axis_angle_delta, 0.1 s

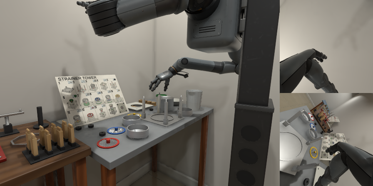R 417 -155 173, 46 -5 -89, 35 93 13, 96, tips 17 -11 122, 29 104 124, 6 107 125, -13 41 66. L 652 231 632, 81 59 4, -59 81 -8, 96, tips 17 13 122, 29 -106 123, 6 -107 125, -18 -107 121. Base. Camera -131 775 312, 60 -79 -15, -80 -60 0

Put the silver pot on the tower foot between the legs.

right position: 1.2 -1.1 -0.1; rotation: -0.43 0.84 -0.34 5.9; gripper: 7.5; thumb: 0.0 1.6 0.1; index: -0.1 -1.1 0.0; middle: 0.0 -1.2 0.0; ring: 0.0 0.0 0.0
left position: 0.1 0.0 0.0
